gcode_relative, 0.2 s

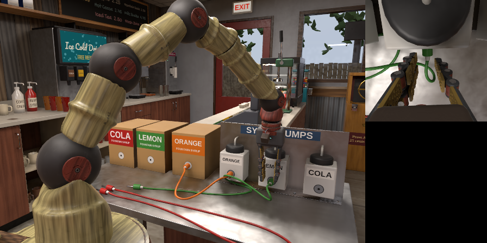R 573 -409 892, 8 -1 -100, -16 -99 0, 33. Base. Camera -417 -403 1264, 94 31 -18, 31 -95 -1

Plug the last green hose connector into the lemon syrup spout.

G91 G1 X-12.1 Y33.6 Z13.0 A0.0 B-0.8 C6.8 S32.6
